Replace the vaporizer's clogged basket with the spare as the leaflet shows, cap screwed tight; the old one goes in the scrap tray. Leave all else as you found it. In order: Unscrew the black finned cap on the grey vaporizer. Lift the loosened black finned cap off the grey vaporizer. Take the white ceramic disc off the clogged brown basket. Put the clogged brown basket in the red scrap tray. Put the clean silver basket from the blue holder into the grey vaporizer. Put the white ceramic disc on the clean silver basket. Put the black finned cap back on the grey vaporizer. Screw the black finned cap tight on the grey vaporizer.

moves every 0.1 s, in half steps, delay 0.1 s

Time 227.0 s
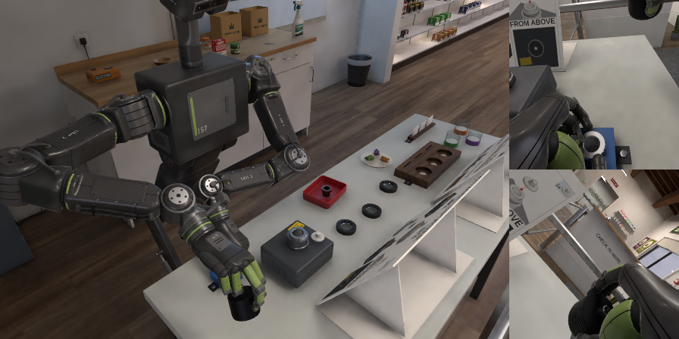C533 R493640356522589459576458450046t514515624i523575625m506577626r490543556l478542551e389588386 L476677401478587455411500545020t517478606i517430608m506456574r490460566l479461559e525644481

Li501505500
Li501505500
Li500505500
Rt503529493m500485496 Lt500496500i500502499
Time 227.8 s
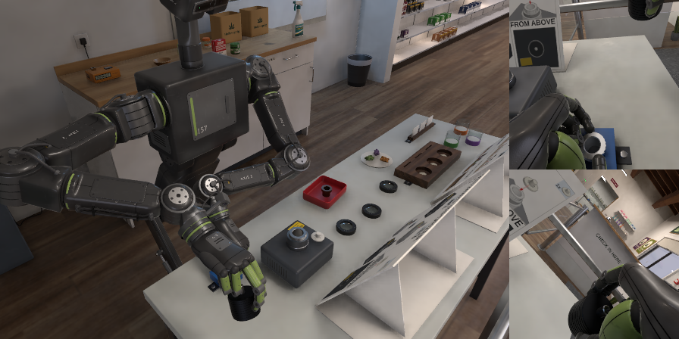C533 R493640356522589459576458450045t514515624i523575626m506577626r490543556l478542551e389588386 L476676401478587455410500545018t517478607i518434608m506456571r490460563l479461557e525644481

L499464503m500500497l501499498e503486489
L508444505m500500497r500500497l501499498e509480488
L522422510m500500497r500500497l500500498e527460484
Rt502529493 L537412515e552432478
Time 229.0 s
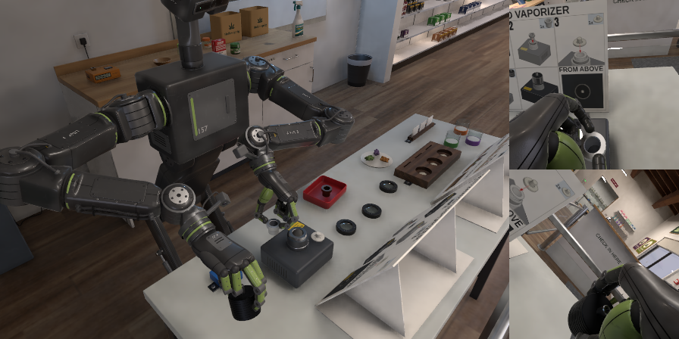C533 R493640356522589459576458450046t514515624i523575626m507577626r490543556l478542551e389588386 L509648412478587456411500545018t517478608i518434609m506455562r490458557l478458551e557618489

L576496526t499497498r500498499e537506566
L557498522
L534498514
L517498509
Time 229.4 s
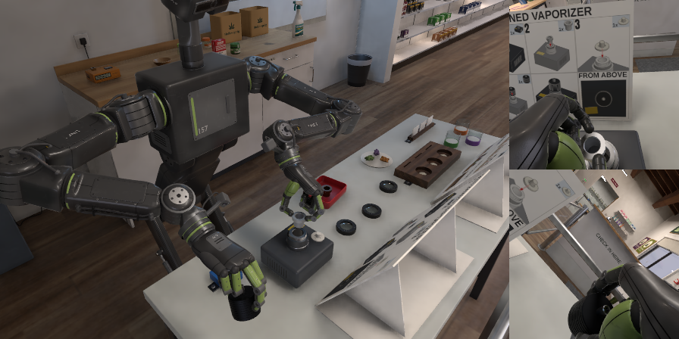C533 R493640356522589459576458450046t514515624i523575626m507577626r490543556l478542551e389588386 L524648417478587456411500545018t517478607i517434609m506455562r490457556l478458550e566618503

hold
hold
hold
hold
L492498495
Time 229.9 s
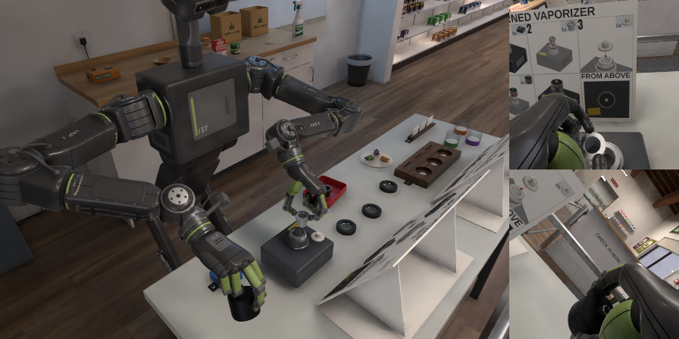C533 R493640356522589459575458450046t514515624i523575626m507577626r490543556l478542551e389588386 L525648417478587456411500545018t517478608i517434609m506455562r490457556l478458550e566618505

L484500489
L484506489
L489510493
L493512497
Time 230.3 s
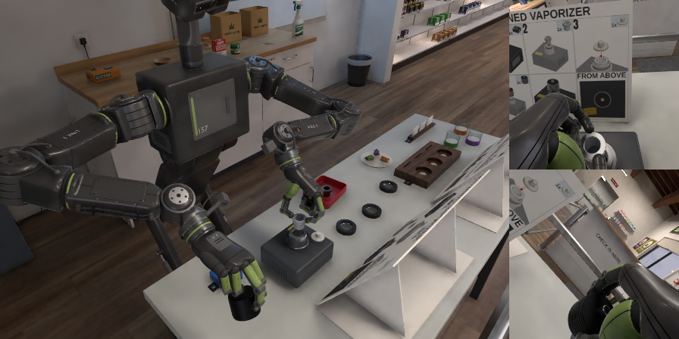C533 R493640356522589459576458450046t514515624i523575626m507577626r490543556l478542551e389588386 L523648415478587456410500545018t517478608i517434609m506455562r490457556l478458550e565618502

L498510501
L499508503
Rt503528494i499489498 L499510503
L499512503
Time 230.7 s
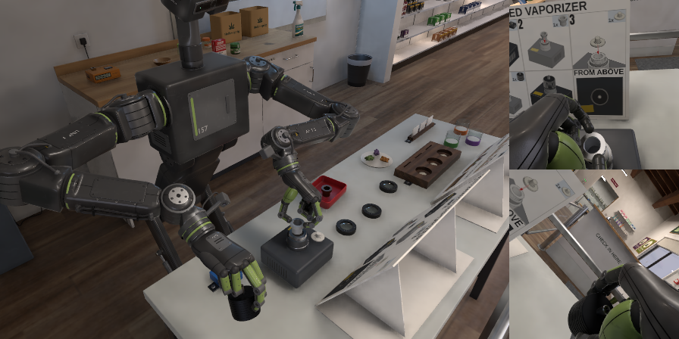C533 R493640356522589459576458450046t514515624i523575626m507577626r490543556l478542551e389588386 L522651414478587456411500545018t517478608i517434609m506455562r490457556l478458550e564620501

L501514502
L500518504t498496497
L499518503t498497498e499504503
L499514503e501500502
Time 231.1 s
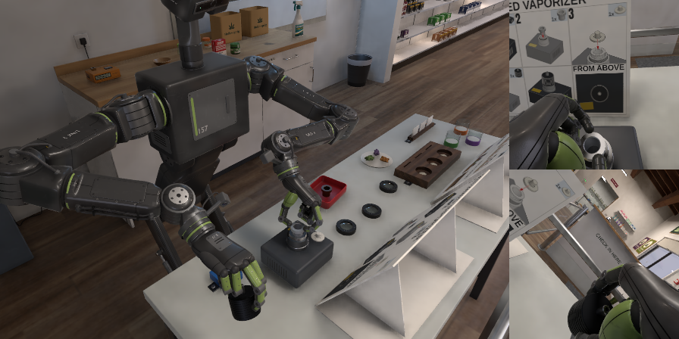C533 R493640356522589459576458450046t515515624i524575626m507577626r490543556l478542551e389588386 L522655414478587456411500545018t516478607i517434609m506455562r490457556l478458550e563622502

L499508503
L500504504
hold
L499500503
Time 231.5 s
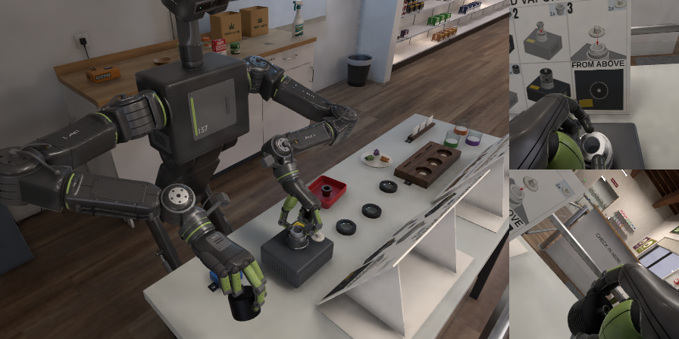C533 R493640356522589459576458450046t515515624i524575626m507577626r490543556l478542551e389588386 L522657414478587456411500545018t516478607i517434609m506455562r490457556l478458550e564622502

Lt499496497i502510496
Lt499496498i501508497
Lt500499499i501503499
Lt500501500i500499500
Lt500504500i500497500
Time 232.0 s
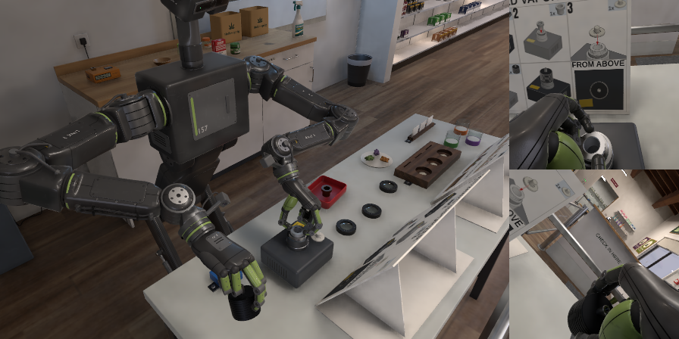C533 R493640356522589459575458450046t515515624i524575626m507577626r490543556l478542551e389588386 L522657414478587456411500545018t516478607i518433609m506455562r490457556l478458550e563622502

Lt498506501i499495500
Lt499507500i498490499m500501505r500502504l501502502
Lt500501499i499493499m500501506l501502505
Lt501498499i499497499m500499507r500502507
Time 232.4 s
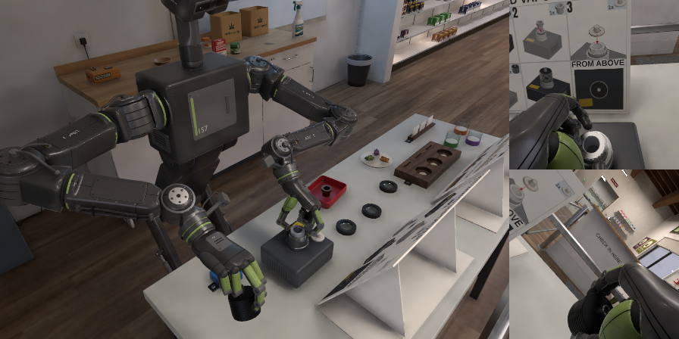C533 R493640356522589459576458450046t515515624i524575626m507577626r490543556l478542551e389588386 L522657414478587456411500545029t515484608i516425608m506456565r490458558l479459552e563622502

L499494503m500500506r500501504l500501506
L499482503i500501500m500500505r499500504
L504470507m500501504r500500502l500501503
L528470527r500500502l500500502
